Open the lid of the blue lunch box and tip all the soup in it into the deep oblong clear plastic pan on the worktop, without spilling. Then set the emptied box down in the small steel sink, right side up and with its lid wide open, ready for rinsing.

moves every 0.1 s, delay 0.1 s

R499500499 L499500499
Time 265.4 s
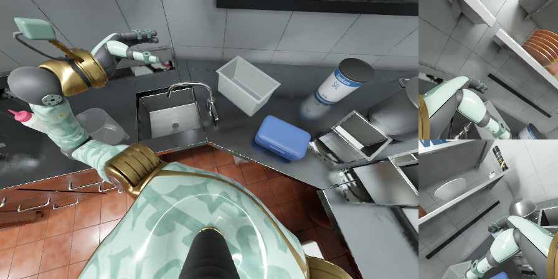C568 R600549260447521582584503554081t513490603i518589604m503590605e581580179 L465547320596515524526486404081t513510603i518411604m503411605e406588279

R501502502 L497503505501499501500
R505505506500501500500 L495506514502497503500e497500493
R508509512 L495511526502494505500e496497492
R511514516499502500500 L497515537503492506500
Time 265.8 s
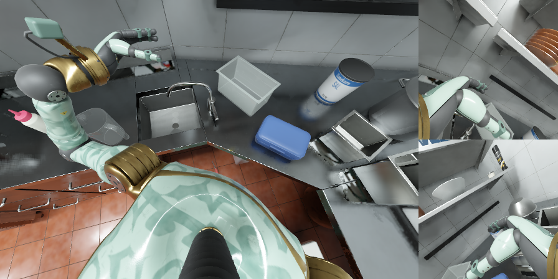C567 R602551262447521582585503553081t513490603i518589604m503590605e582579179 L464549325595518527529489405081t513510603i518411604m503411605e405588277

R512519518499503500500 L502517544501490507500
R512521517 L510518545498488508500
R510522515499502500500 L516519543496488507500
R509522513499503500500 L520520540495488506500
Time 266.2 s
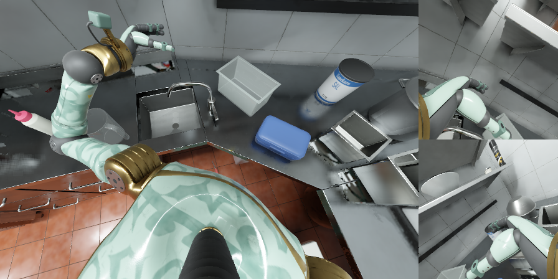C568 R607559270449521584586503551081t513490603i518589604m503590605e583578180 L466557344587528540544492411081t513510603i518411604m503410605e405582280

R507522511 L524524533496489506500
R505521509499502499500 L528527527497490506500
R504520508 L532530520497491505500
R503520507 L535532514497492504500
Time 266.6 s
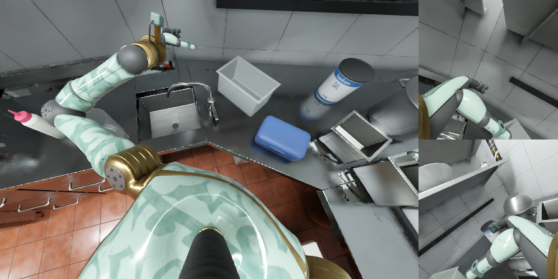C568 R610569275452523585588503548081t513490603i518589604m503590605e584577181 L477568359577539551558491419081t513510603i518411604m503410605e408569291

R502522506500502500500 L535534507497493504500
R500524506499502500500 L535536500498493505500
R498525505499502499500 L534536493499494505500
R496527505499502499500 L534535489499495505500
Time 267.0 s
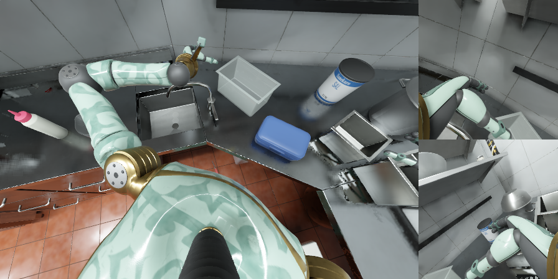C568 R611579278454524586589504546081t513490603i518589604m503590605e584576181 L492584362568546557567493426081t513510603i518411604m503410605e423557305

R494528504499501499500 L532535485500496505500
R492530503499501499500 L532534481501497505500
R489531501498502499500 L531533478502499505500
R485532498498502499500 L530533475502500504500
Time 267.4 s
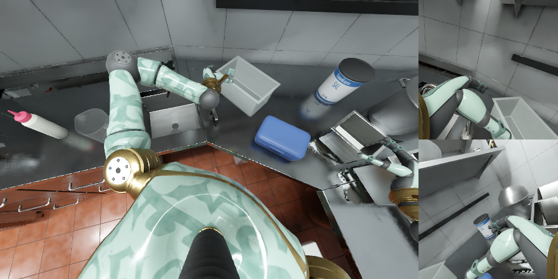C568 R608592280457526587590503544081t513490603i518589604m503590605e584577182 L506599355561550561571499430081t513510603i518411604m503410605e444557315

R482531496499501498500 L528531471502501502500
R480527494499501498500 L527527468502503501500
R479526493 L525524465502504499500e538525496
R479526492499501499500 L524523463502504497500e534528491
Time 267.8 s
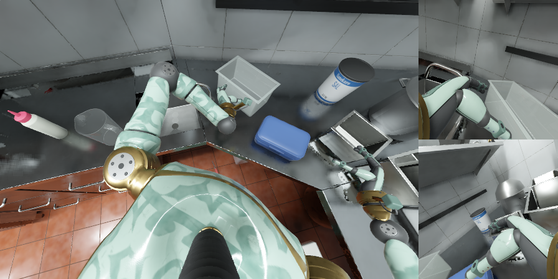C568 R601606279459528587591502542081t513490603i518589604m503590605e582579181 L519612343561549562570504428081t513510603i518411604m503410605e464565317

R479525492e497506499 L523522461501505496500
R480526492499500499500e496509499 L522523461501505495500
R482528493499500499500e492519499 L521525462501505494500
R484529495499500499500e488526499 L521526463502505494500
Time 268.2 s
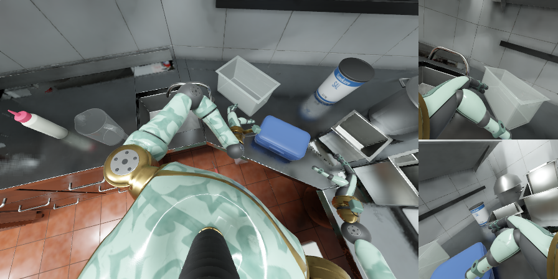C568 R594618276461529587591501541081t513490603i518589604m503590605e580583179 L530622326568544559565502424081t513510603i518411604m503410605e479577312

R485532497499500499500e483532500 L521529465502505494500
R486535498e484530503 L520532467501504494500
R488534499e491522507 L518530471500503494500
R490530499e497515510 L515526476500503494500
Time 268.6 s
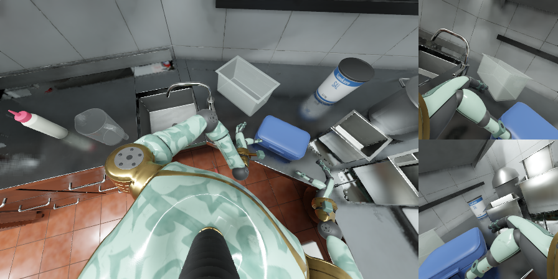C568 R588633275462530587592500540081t513490603i518589604m503590605e573596179 L540635311575535556561498420081t513510603i518411604m503410605e490590301

R493523500e500509509 L511521482500503496500
R494517500e501507508 L508516488499502497500
R496510500e501504505 L504510493
Re501501503
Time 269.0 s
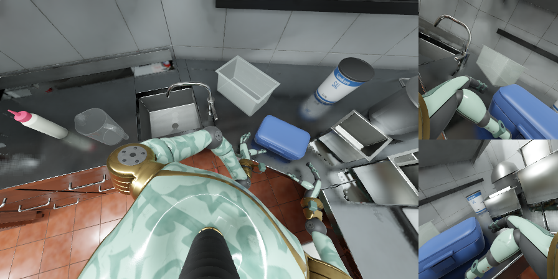C568 R585642275461530587591500541081t513490603i518589604m503590605e572601183 L546643304579531554558494419081t513510603i518411604m503410605e494598291

R498500500
hold
hold
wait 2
R498498499 L498499499
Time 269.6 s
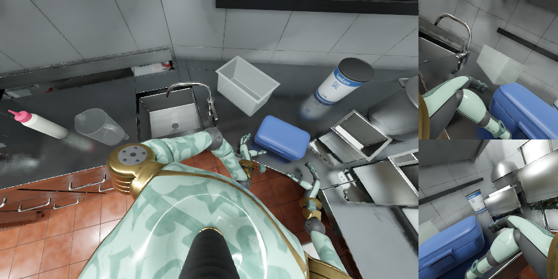C568 R585643275461531587591500541081t513490603i518589604m503590605e572601183 L546644304579531553558494419081t513510603i518411604m503410605e494599290

L497499499
hold
hold
R498500500 L499500500
R498501505 L502500502
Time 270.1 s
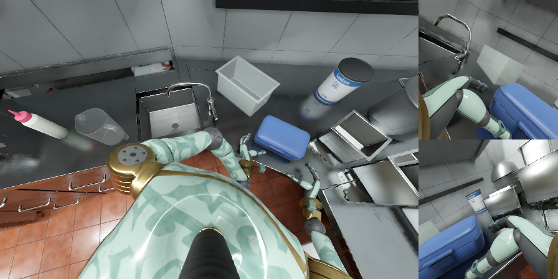C568 R585643275461531587591500541081t513490603i518589604m503590605e572601183 L546644304579531553558494419081t513510603i518411604m503410605e494599290

R498501511 L504500503500499500500
R497501513500499499500 L506500504
R497502513 L507500504
R495502510 L509501504
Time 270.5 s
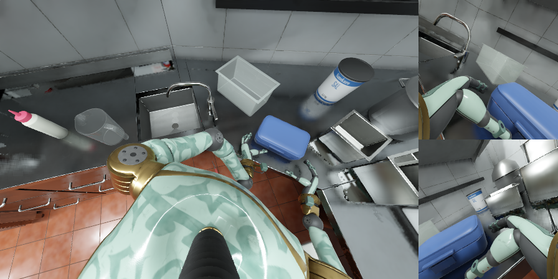C568 R585644279461531587591500541081t513490603i518589604m503590605e571604186 L548644305578531554559494419081t513510603i518411604m503410605e495599289

R493501507 L510501504
R492500505 L508500500
R492499504 L505500497
R489499503 L498500497
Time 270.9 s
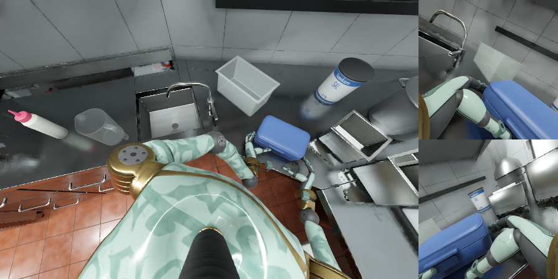C568 R583645282461531587591500541081t513490603i518589604m503590605e568608187 L552644306578531554559494419081t513510603i518411604m503410605e496599286

R485499503 L491500499
R483499503 L488500500
R482499503i501495502 L488499499i500503501
R482499502e484509501 L488499499
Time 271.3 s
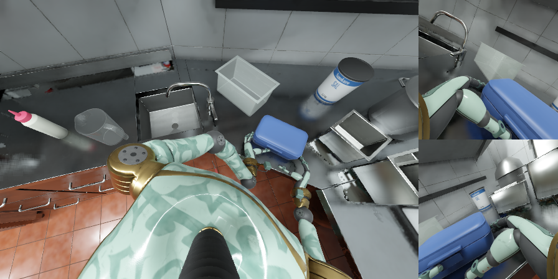C568 R578645283461531587591499541081t513490603i517593603m503590605e561612187 L550644306578531554559494419081t513510603i518408603m503410605e495599288

R484499502i501493503e488507501 L489499499i500505502
R488499502i501492503e495504502 Li500506502
Ri501491503e500501502 Li500507503
Rm500499500 L500500499i500509503m500503501
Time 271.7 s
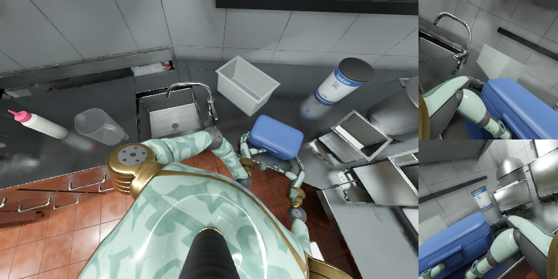C568 R574645284462531587592499540081t513490603i517593602m503590605e555615186 L546644306578531554559494419081t513510603i518407602m503408605e494599290

Ri501490504
R496499502i502489504 L501499498501500499500i500510504m500504501
R494499504 L503499497500499499500i500510504
R492499505i502488504 L505500496500499500500i500511504m501504501
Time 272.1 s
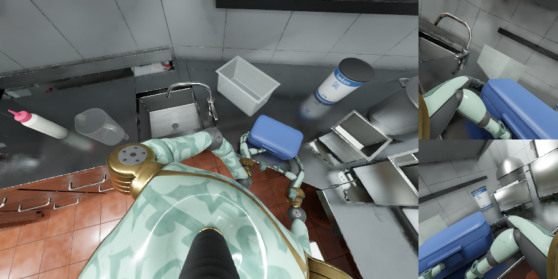C568 R574645284462531587592499540081t513490603i517593603m503590605e555615186 L546644306577531555559494420081t513510603i518407603m503409605e494599289

R491499505i502487505 L506500495500498500500i500513504
R491500505i502485505m500498501 L506500496500497499500i500514505m501506501
Ri502483506m501496501 L506500496500498499500i500516505
R491500504i503481506 L506501496499499500500i500518506m500508501
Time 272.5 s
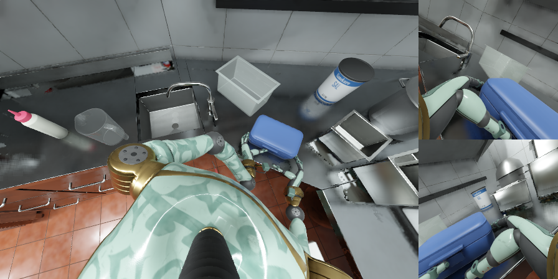C568 R574645284463530588592499539081t513490603i517595602m503592604e555615187 L547644306574531560564495423081t513510603i517405602m504407605e496600286

R490501505i503480506m501495501 L506501496499499499500i501519506m500509501
Ri503479507 L506500496498499497500i500521506m500510501
R490501505i502476507m501493502 L505499496497500495500i500522507m500510502
R489501505i502475507 L505498496495501493500i499523506m499511502
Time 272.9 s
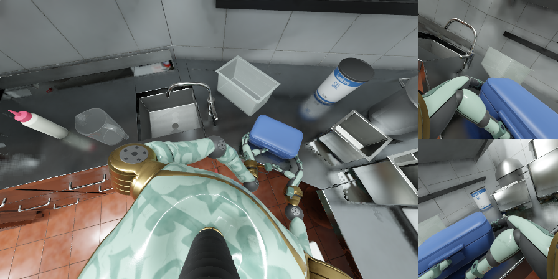C567 R574645285464531588593499538081t513489603i518596601m504593604e557615187 L548645306571530563568493427081t512511603i519405602m504407604e497601284

R489502505i502473507m500492502 L505497496493501489500i498524506m499512502
R488502506499495501500i502471508m500491502 L505496497491501485500t504499500i498525506
Ri501470507m500490502 L504495497490502483500t507499501i497526506m498514502
R488502506i500468507m500490502 L505494496489502483500t512500501i496527506
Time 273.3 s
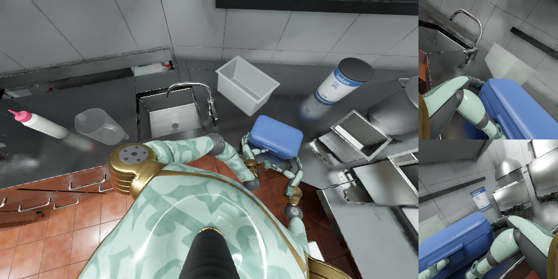C567 R573645285465531588593499537081t513489603i519596601m504593604e557615188 L548644306574525563567479429081t504510602i521406602m506406604e496600287

R487502506i499468507m500490502 L505493496489502483500m497517503
R486502506i499466507 L505494496490503483500t518501502i495526506m496518503
R486501506 L507496496492503488500t516498502i495525506m496520503
Rm501489502 Lt502500500i494525505m496521503
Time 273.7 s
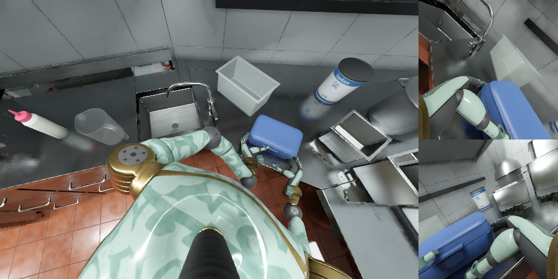C568 R574645285465531589593499537081t513489603i518596601m503592605e558615188 L547641307578517561562459433081t513511603i521408603m505404603e493600292

L508499494t497500500m496523503
Ri500465507m501488502 L508500494498503497500t495500500m496524503
Li494524505m496525503
Ri500465507m502488502 Li493524505m497526503
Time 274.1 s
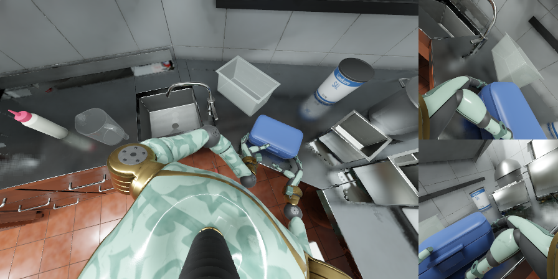C568 R574645285466531589593499536081t513490603i518595602m502591605e558615188 L547641307577516561561456434081t514511603i520409603m505405604e492599292

R488501506500493501500 L507499495498504496500m497527503
R495501503500492501500i500464507e506499504 L502499499500508495500m497527502
R502501501499491501500 L495500503502511495500m497527502
R504499499499492501500 L492500502504514497500
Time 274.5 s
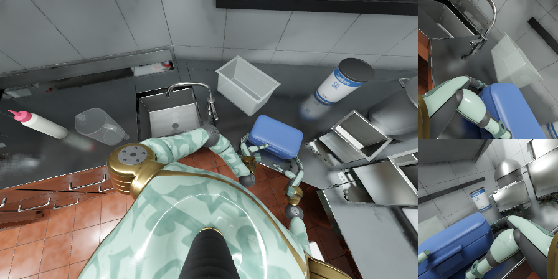C568 R575645285465530588593498538081t513490603i518591604m503587606e558615188 L546641307579515559559456432081t513511603i518413605m503409605e491599293

R502498498499494501500i500472503m501497500 L492500499507517500500i497515502m500520500
R497497499i500478502m500507499 L495500497509515505500i498510501m500515499
R494497501i500484501m499509499 L498501496509511509500i498505501m502510500
Ri500488501m499508499 L501501495509507512500i499501500m502506500
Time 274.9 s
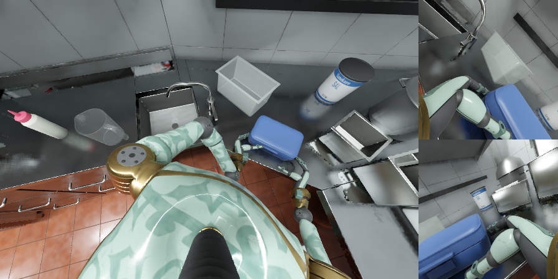C568 R578645283460531586591500542076t513490603i518576608m505581607e566609187 L542642308589513544546466418074t513510603i514424607m500423607e486597298

Ri500492500m499504499 L504503495509503514500i500499500m503503500
Ri500494500 L506503496508500515500i501497500m502501500
R493499503i500497500 L507503497507497514500i501497500m501499500
R492499504i501499500 L508502497504494509500i502497500m502498500
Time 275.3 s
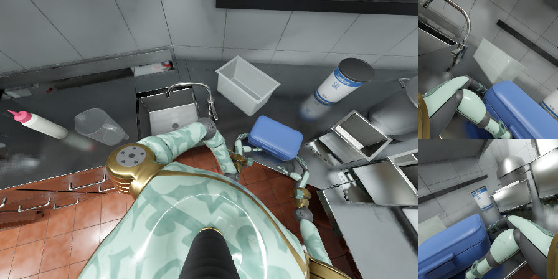C568 R578644283459531586590500543081t513490603i518576607m503589605e567609187 L543643307586526543548487413078t513511603i513419606m501420606e490597297

R491499504i501500500 L509501497501492503500i502499500m502498500
R491499504i501500500 L509500497500492500500i502500500m503499500
R490499504i502498501 L509500497500494499500i503502501m503500500
Ri502496501e501502503 L506499497500497499500i503503501
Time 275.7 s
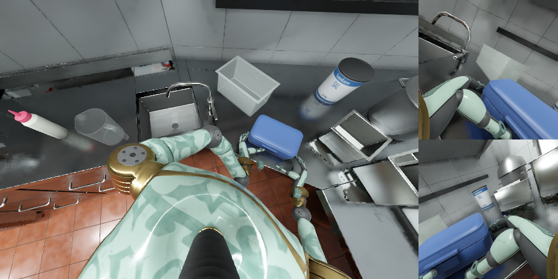C568 R576644284459531586590500543081t513490603i517586605m503589605e564611188 L545644307578531554559495419081t513511603i515411604m502413606e494599290

Li503504502m502502500
Li503506502
Ri502491503
R494498502 Li502508503
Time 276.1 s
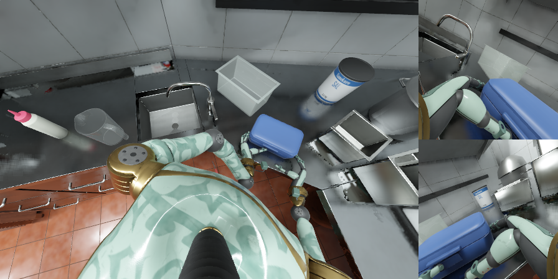C568 R575644284459531586590500543081t513490603i517590604m503590605e564611187 L547644306576531557562494421081t513511603i518407603m504409605e495599288

Ri502492503 L501499498i501509503m500505501
Li501510504m500506501
R494499502 L502499498500501500500i500511504
R493499504i503491503 L504499497500499500500i500512504m499506501
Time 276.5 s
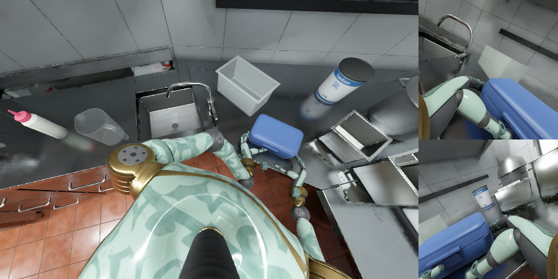C568 R575644285459531586590500543081t513489603i517590604m503590605e564611187 L547644306576531557562494421081t513511603i519407603m505409605e495599288

R492499505i503489503 L506499496500498500500i500512504
R491500504 L506499496500498500500i501513504m499506502
R491501504i503485505 L506500496500497499500i501514505m500507502
R491501504i502483506 L506500497500497499500i501515505
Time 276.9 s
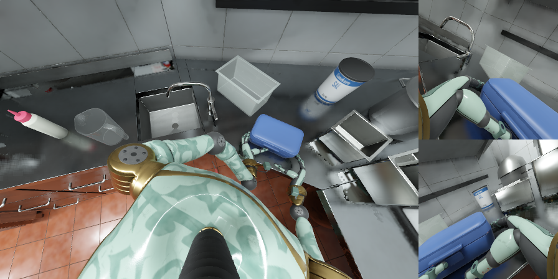C568 R575644285460531586591500542081t513489603i518595602m503592605e562612188 L548644306573531561565494424081t513511603i518407603m503409605e496600286

R490501505i502480506m501496501 L506500497500498500500i501517505m500509502
R490501505i502478507m501495501 L506500496499498499500i501518505
R489502505i502477507m501494501 L506499496499498497500i501519506
R489502505i502475507m500493501 L506498496497499495500i500520506m500510501
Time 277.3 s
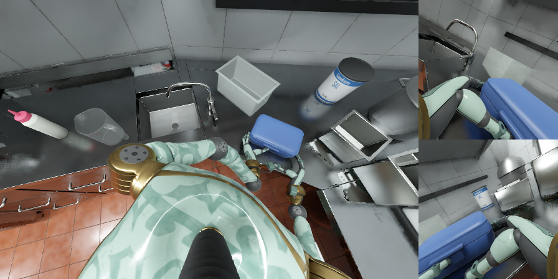C568 R575645286461531587591499541081t513489603i518597601m504594604e562613188 L549645307569531566570494429081t513511603i518406602m504408605e498601282

R489503505i501473508m500492502 L506497497496500492500i500522506m500511501
R489503505i501471508m500491502 L506495497494499490500i500523506m499512501
R488503505i500469508m500491502 L507494497493499489500i499524507m500512502
Ri499469507m500491502 L507495497495500491500t508500501i497525507m500512502
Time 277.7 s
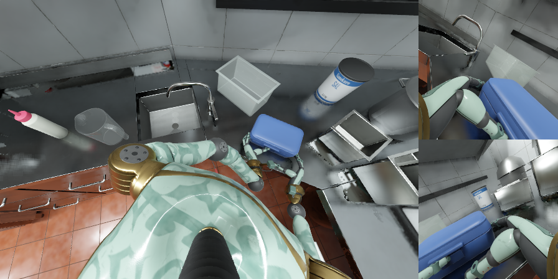C568 R575646286462530587591499540081t513489603i520596601m504592604e562613189 L549644307569528567572484433081t507510603i520405602m504408604e498600282

Ri499468507 Lt512501501i496527507m500513502
Ri498467507m500492502 Lt514502501i496528507m499514502
Ri498466507m500492502 L506498496t516502501i495529507
Ri498464507 Lt518502501i495530507m499514502
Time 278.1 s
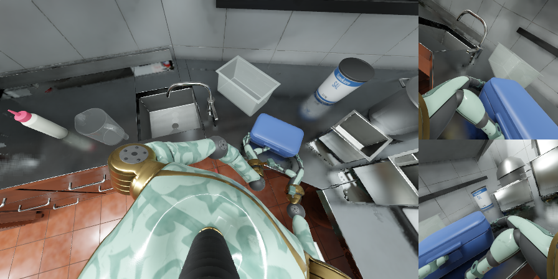C568 R575646286463530588592498540081t513490603i520595602m503590605e562613189 L549643307569526568573478435081t504509603i522406602m504408605e498600283

R487503505i498464506 L507496497496502492500t519502500i495531506m499514502
R492501505i499479502m501500500 L503495500493499488500t510502500i497516503m500504501
R495498503i500517498m500505499 L499495500492498487500t496500500i500486497m500492499
R494497503i500527497m500506499 L500496498492498488500t492499500i501478496m500490498
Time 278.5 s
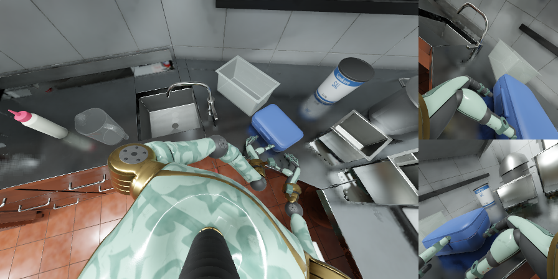C568 R572647288459531586590500543070t513490603i518560608m504584607e561614191 L551642306571523566570468436071t521511603i517434608m503421607e498599284

R493497504i500523496 L501497497493499489500i501482496m500492499
R494497503i500511497m500502499 L501498497494499490500t496500500
R496498502 L500499498
L499499499499500498500
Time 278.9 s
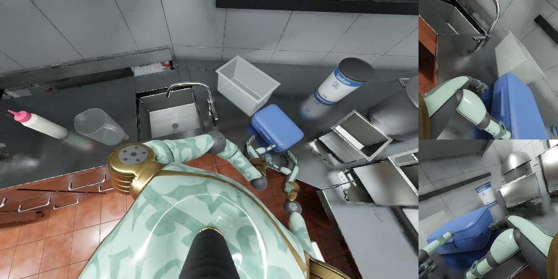C568 R570646289458531585590500544081t513490603i518587605m504589606e561615191 L552641305573518566564451442081t514510603i517412605m503411605e497599287

hold
hold
hold
hold
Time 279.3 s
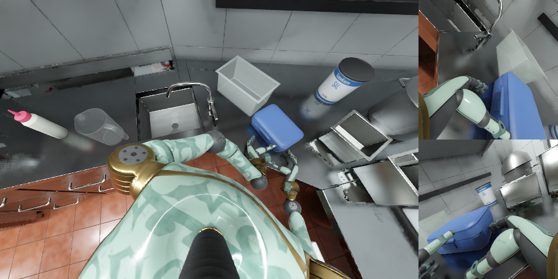C568 R570646289458531585590500544081t513490603i518589604m504590605e561615191 L552640305574517565564449442081t513511603i517412604m503410606e496599287

L496500503502503501500
Re505497502 L493501507504507503500
R498498500 L491502511506510505500
R498498500500501500500 L489502515507513506500
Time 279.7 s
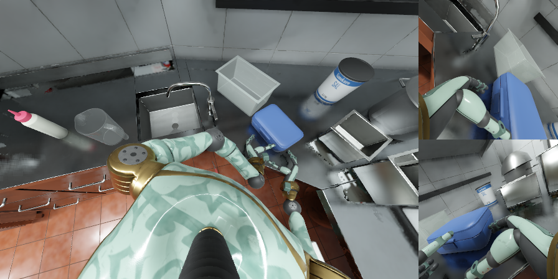C568 R570646289458531585590500544081t513490603i518589604m504590605e562614191 L551641306576517562562452438081t513511603i517412604m503410606e495599290

R498498499e505498500 L488502517508514507500
R498498499 L488501517508514507500
R498498499 L488501517508514507500
R498498499500501499500 L488502518508514508500
